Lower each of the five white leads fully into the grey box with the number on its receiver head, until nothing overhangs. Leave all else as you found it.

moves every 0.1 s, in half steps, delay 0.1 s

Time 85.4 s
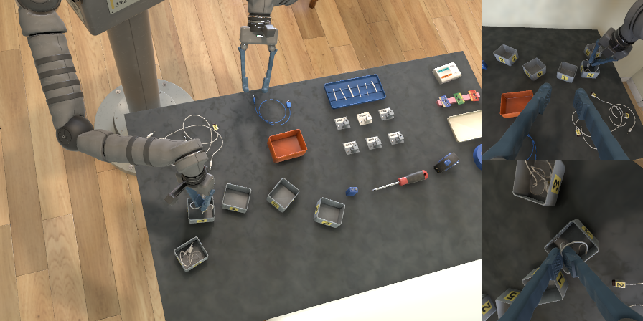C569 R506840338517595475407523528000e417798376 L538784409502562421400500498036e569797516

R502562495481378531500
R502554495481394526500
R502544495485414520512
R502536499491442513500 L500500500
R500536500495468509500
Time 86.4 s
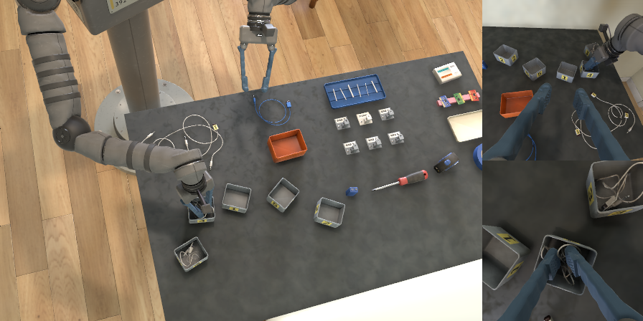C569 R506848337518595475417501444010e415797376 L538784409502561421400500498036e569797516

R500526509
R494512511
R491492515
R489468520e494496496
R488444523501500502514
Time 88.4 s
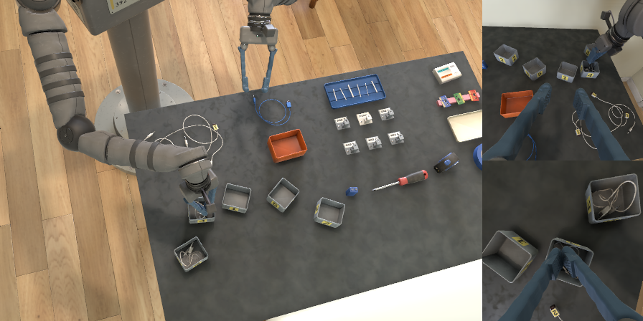C569 R509839334516596477417500444000e421792375 L538784409502562421400500498036e570797516

R498526505
R494536516
R491546519
R490552516
R492548512
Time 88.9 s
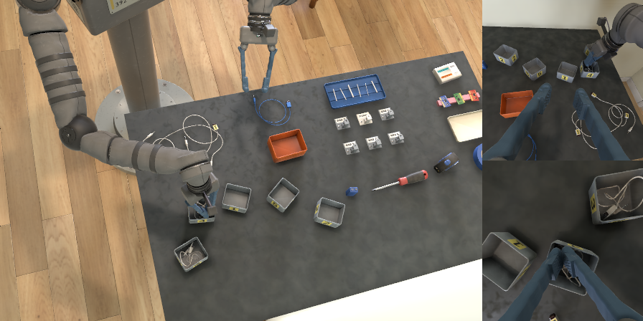C569 R509845335517596476418500443000e419795376 L538784409501562421400500498036e569797516

R492526510
R490500511500500500526
R486468517
R483436521
R486418522
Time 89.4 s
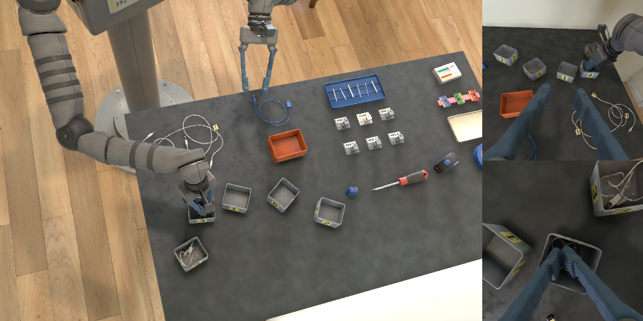C569 R507848338517596476417500444000e416797376 L538784409501562421400500498036e569797516

R487422519
R491446513
R494470507
hold
hold
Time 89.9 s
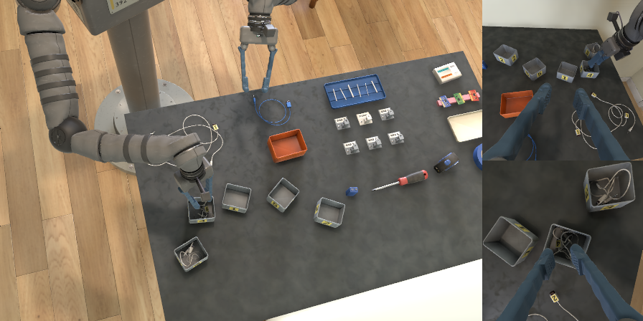C569 R504834342517595476417500444026e414793373 L538784409501562421400500498036e569797516

hold
hold
hold
R492486501 L511508491500496500490
R482468504498500501510 L525518478500490500500
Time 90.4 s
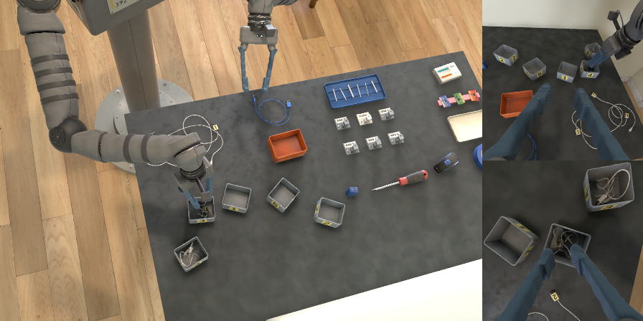C569 R504834342517596476417500444026e414792373 L538784409502562421400500498036e569798516

R459444506495500498500 L546536457500482500500
R437428506490498493500e432484480 L568552441500474500500e470540472
R411418503486496489500e397486481 L582564428500468500500e461548463
R394418499480494485500 L591570419499464498500e458548455
R384420495477492484500 L595572418499462498500e459542453
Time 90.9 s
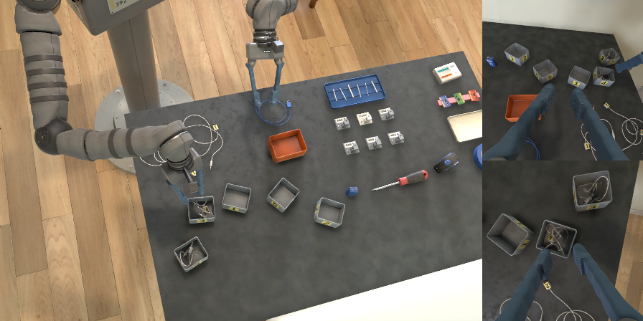C569 R493821343521593470418500442036e398789369 L550793398513562422402499483026e564805510

R381422494475492483500 L596572417499462498500e459536448
R379422495476492480500 L596572417497462499500e460528446
R379422495474492481500 L596572417497462497500e462520440
R377422494476492480500 L596572417498462496500e464512435
R379422493476494480500 L595570420498462496500e463504429
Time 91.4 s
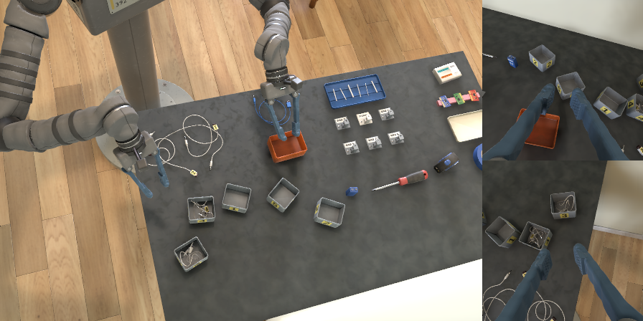C569 R471806342535583456421500438036e372787370 L568807382531562428408499460026e558810501

R380424493476494480500 L594568420499462498500
R384426495476494480500 L590568422499464498500
R402434496479492483500 L585562426498466496500
R420444499483492486500 L580558433498468496500
R443454500486492489500e402290590 L575556438497470497500
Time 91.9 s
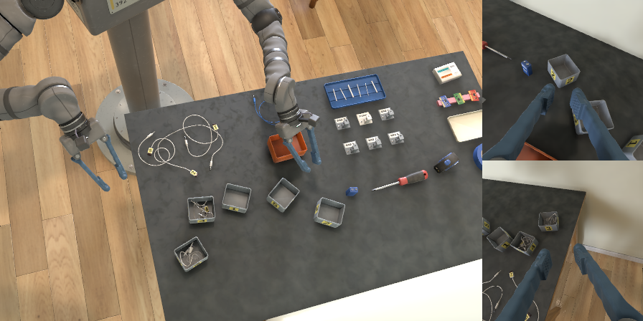C569 R444790340548567444424500435036e329760388 L589823364551561440423500436026e550807482

R461468500490494492500e442330575 L578558434497470499500
R474480501 L574556436497470499500
L561544446499476498500
L543530463499482498500
L525514482
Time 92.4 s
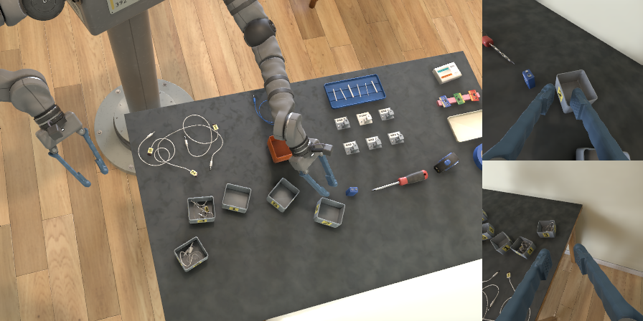C569 R437784341553562442426499433036e321738398 L604834351562561451438500422026e542795463

hold
hold
hold
L503508497
L506518493
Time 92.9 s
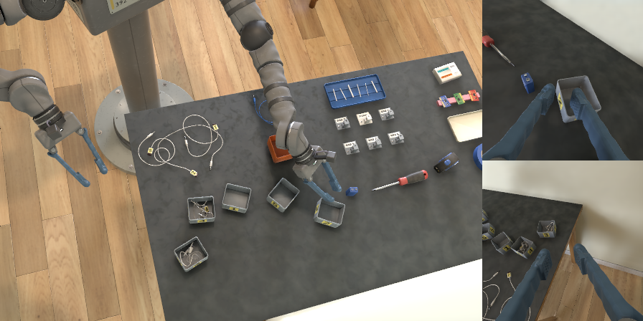C569 R437784341553562442426500433036e321738398 L606835350564560452440500420026e541793461

L510534489499500498500
L515546484499502498500
L516550486498502496500
L515542489499502498474
L508526494
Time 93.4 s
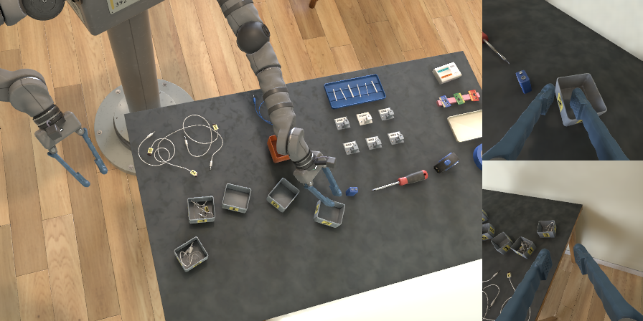C569 R437784341553562442426500433036e321738398 L609843347564559451440500420026e535787454

L505512496
Le489488490
Le497500499
Le509514511
L500500504
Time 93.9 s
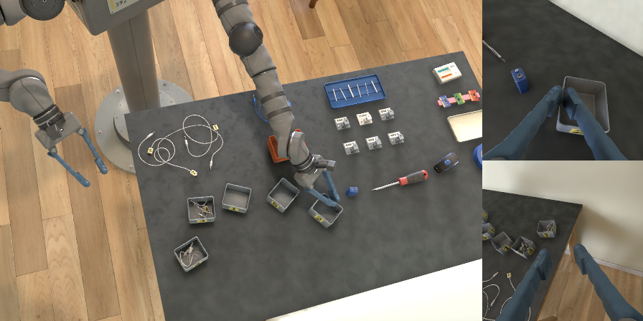C569 R437784341553562442426500433036e321738398 L610846347564559451439500421002e531782449

L498500514
L494502531
L489502553
L485500568
L483500580
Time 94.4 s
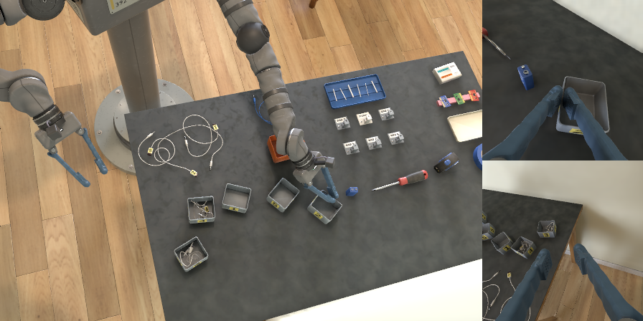C569 R437784341553562442426500432036e321738399 L608846352564559451439500420002e541798465

L484500582
L486500570
L488500556
L493500534
L497500517
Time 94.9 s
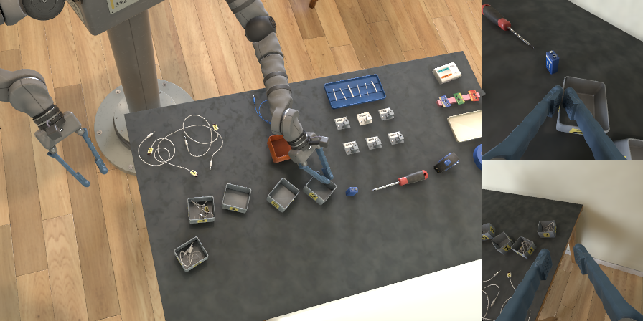C569 R437784341553562442426500432036e321738399 L605846367564559451439500421002e547810481

hold
hold
hold
L500500500498500501520
hold
hold
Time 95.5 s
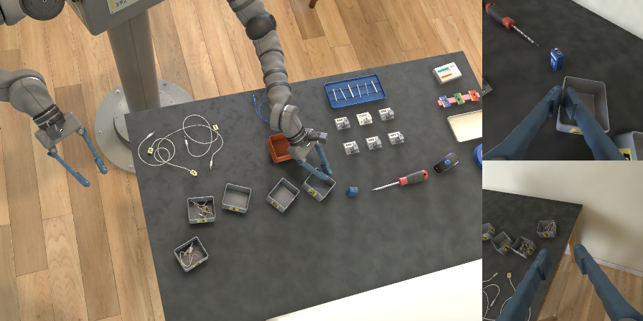C569 R437784341553562442426500433036e321738398 L605846368564559451439500421003e547810482

hold
hold
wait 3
Le507494501
Le521480504
Le537464505
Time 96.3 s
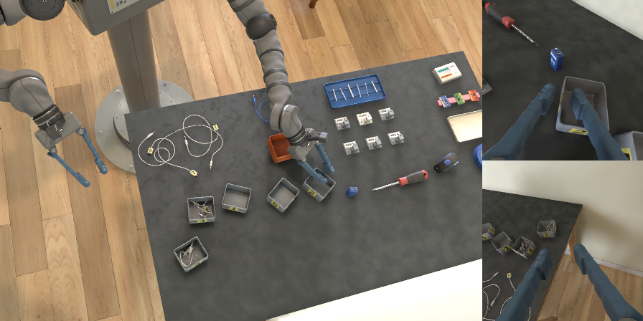C569 R437784341553562442426500433036e321738398 L605846368564559451439500421026e548809482

L500500500e544454504
Le545448502
Le542446501
Le539444498
Le535442495
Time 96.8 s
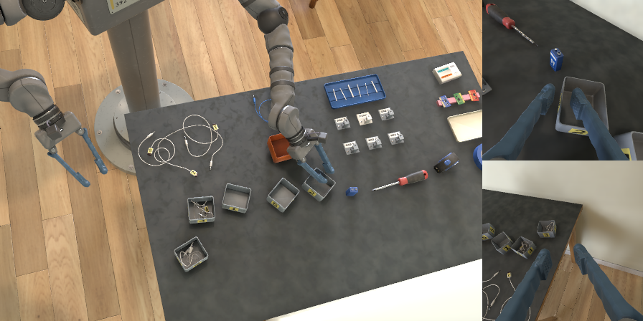C569 R437784341553562442426500433036e321738398 L605846368564558451439500420026e557799483

L500500500e532440492
Le528440489
Le525438487
L499494503e519446489
L497484503e516458497
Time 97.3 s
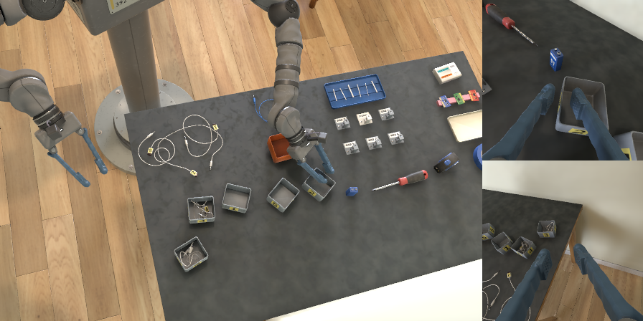C569 R437784341553562442426500433036e321738398 L605846368564558451439500420026e562787481

L491464509
L483442512
L466424513
L445418514503500501500
L420430512503500503500
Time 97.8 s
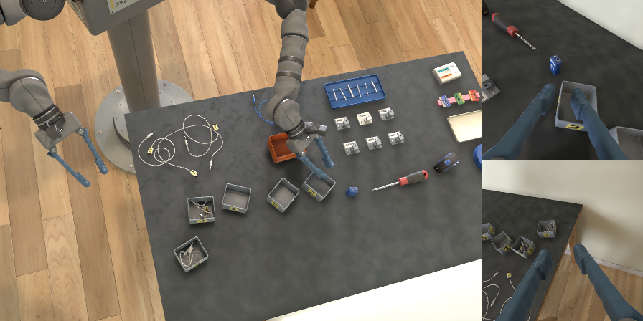C569 R437784341553562442426500433036e321738398 L601836370564559451439499421026e566782484

L395456510505498506500
L377484510509498509500
L365506506509498511500
L357518505510498513500e468516458
L355524504511498515500
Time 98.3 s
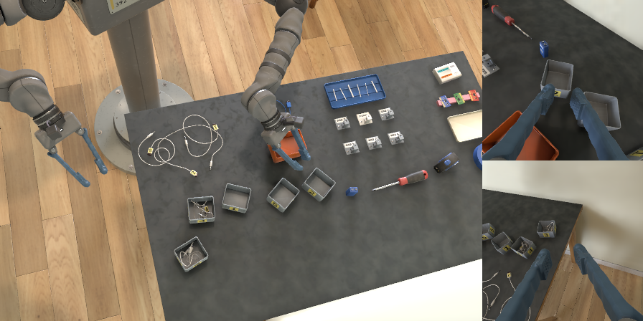C569 R437784341553562442426500433036e321738398 L575830373560565454440499420026e564782481

L355524504513498514500
L355524504513498514500
L353524505511498515500
L356524506510496513500
L356524506510496513500
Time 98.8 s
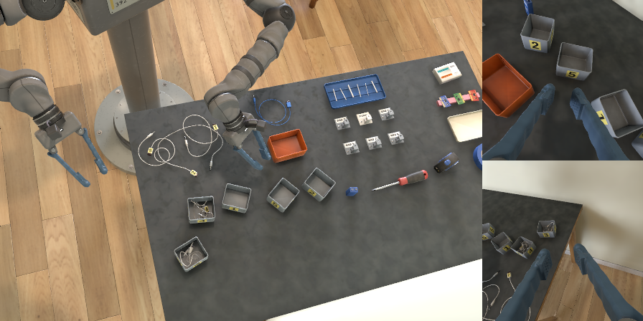C569 R437784341553562442426500433036e321738398 L545835374554574460441500419026e555786470

L356524506511498515500
L356524506511498515500
L357522505511498515500
L357522505510498513500e428500443
L356522506511498515500e424496444
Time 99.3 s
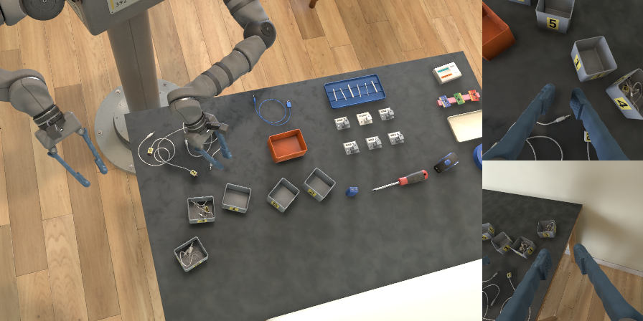C569 R437784341553562442426500433036e321738398 L517839375547581466442500418026e543790461

L366522506510498513500
L382518505508498512500
L410514505507500510500
L444508503
L472504502
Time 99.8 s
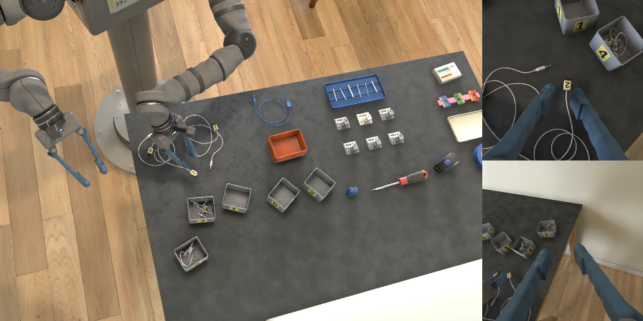C569 R437784341553562442426500433036e321738398 L492843376540587472443500418026e527791451

L489502500501500502500
hold
hold
hold
L508510494
L518520485
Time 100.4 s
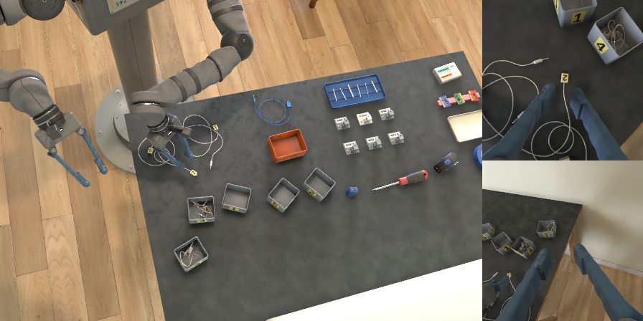C569 R437784341553562442426500433036e321738398 L490843376540587472443500418026e526791450

L532538474
L539550469
L538556472
L528550479
L517536488
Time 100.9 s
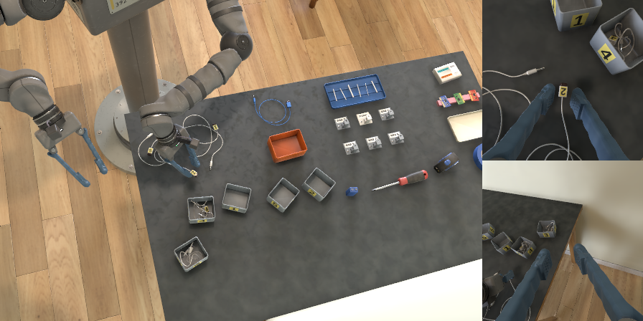C569 R437784341553562442426500433036e321738398 L497853371540588473443501418026e525794452

L508520494
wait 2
L504506498500500500490
L504506498500500500490
L504506498500500500490
hold
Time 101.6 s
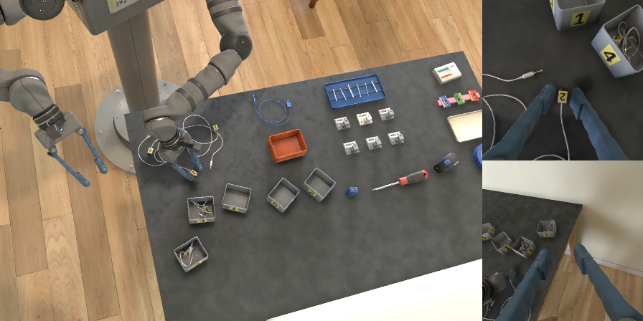C569 R437784341553562442426500433036e321738398 L498855370539588472443500418025e525794452

hold
L502506499499500498492
L502506499499500498492
L502506499500500500492
hold
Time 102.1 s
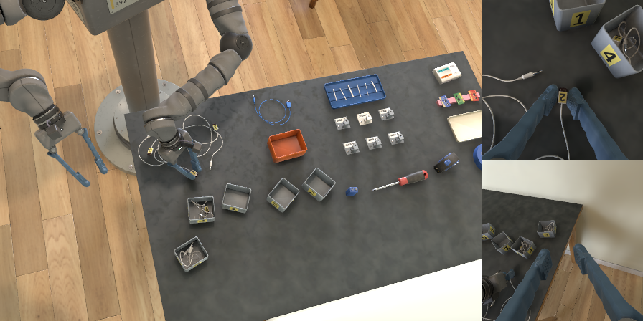C569 R437784341553562442426500433036e321738398 L498855370540587472443500418016e525794452

L503506501500500500493
L503506501500500500493
L503506501500500500494
L502504499500500500494
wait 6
L503488501
L503468501499500498500
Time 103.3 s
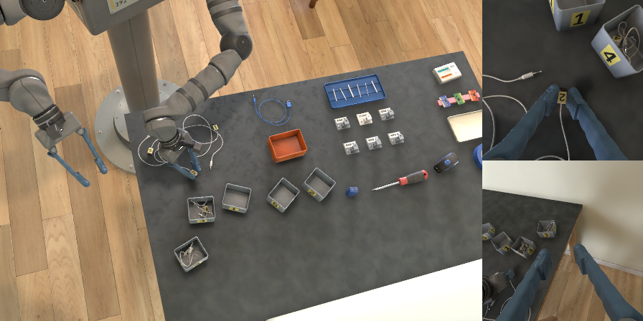C569 R437784341553562442426500433036e321738398 L498855370540588472443500418013e526794452

L504430498498500495500
L504398498494504492500
L511376495492512486500
L519368494488520483500
L526366488485528481500
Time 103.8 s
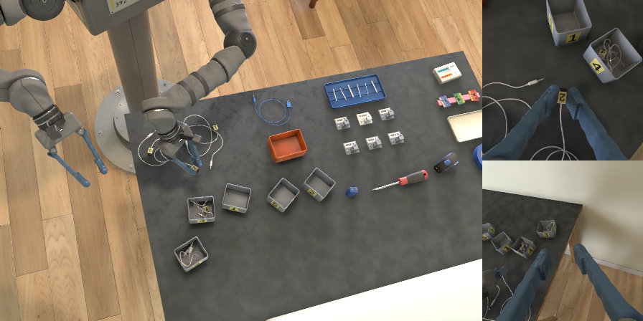C569 R437784341553562442426500433036e321738399 L499838370543584467439500421013e531786451

L529366487482532480500
L534368487479534479500
R503500501 L534368487478536479500
R518504510500496500500 L531368486476536480500
R536508521500490500500 L531366486476538480500
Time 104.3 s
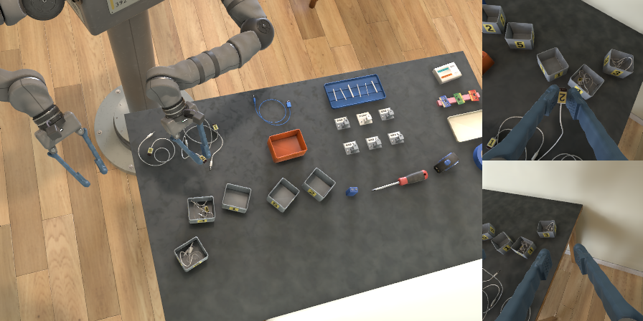C569 R437784341553562442426500432036e322739398 L506809367543571445422499438013e543775455

R566514538500482500500 L531366486475538483500
R592518553501476502500 L531366486473538484500
R610524564503470501500 L529366487472538486500
R621524568501468502500 L529366487470538487500
R625524573501466502500 L526364490472536491500e558468560
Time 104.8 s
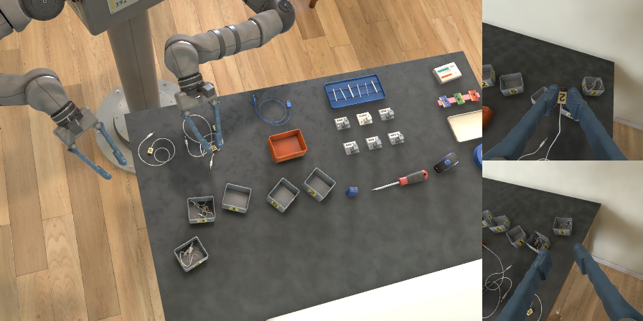C569 R453788350561562451437500422036e335770385 L512781364533554423408500461013e557765464

R629524576501466502500 L523362492473536493500
R628524574501466502500 L515360493476532495500
R626524575501466502500 L506358495479530496500
R623524574501466502500 L501358497483526497500
R618524572501468502500 L499360498486524498500
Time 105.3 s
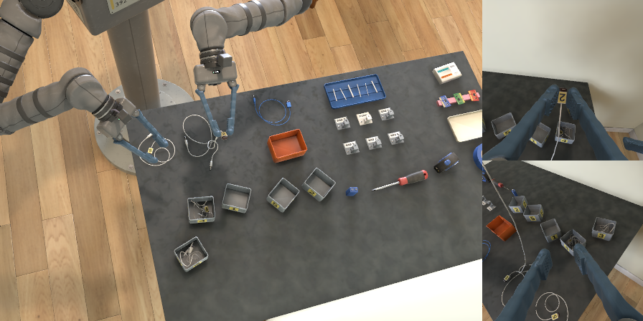C569 R480793365570564468459500409036e363789375 L516752362515538409401500484013e565756474

R602522561500472500500e603544491 L498378501488520499500
R581516547500478500500e582536496 L500404500489516500500
R551510530500486500500 L497440499494512501500
R525504517500492500500 L499468498
hold
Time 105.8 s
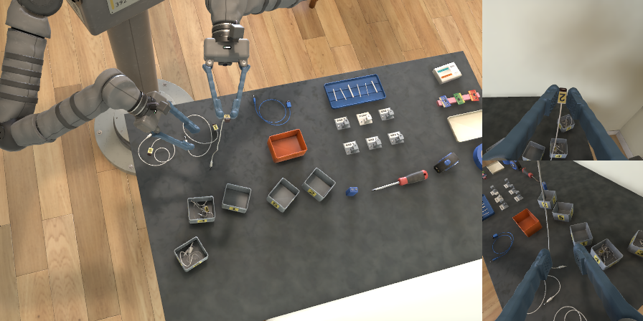C569 R498797376574564480475500403036e379796373 L515731362504532405400500496013e567748476

hold
hold
hold
hold
hold
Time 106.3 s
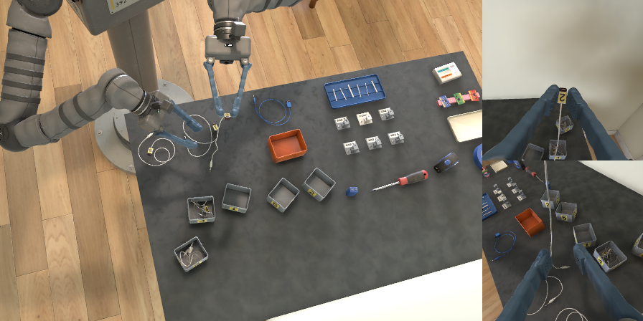C569 R498797377574564481476500403036e379796373 L515730362503531405400500497013e567748476

hold
hold
hold
hold
hold
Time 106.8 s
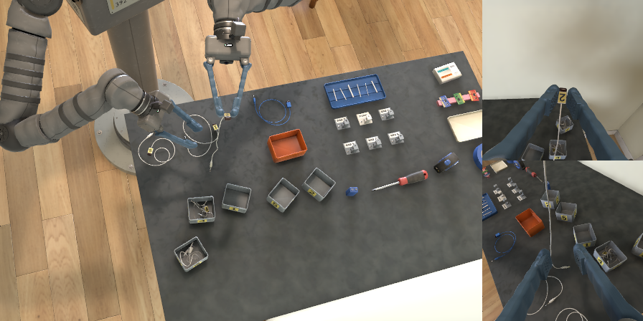C569 R498797377574564481476500403036e379796373 L515730362503531405400500497013e567748476

hold
hold
hold
R512506503
R526514508
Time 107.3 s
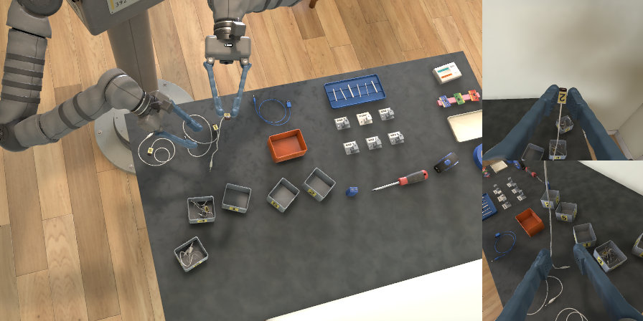C569 R498797377574564481475500403036e379796373 L515730362503531405400500497013e567748476

R549522511
R567526512
R575524506
R571518501500500500464
R551510497
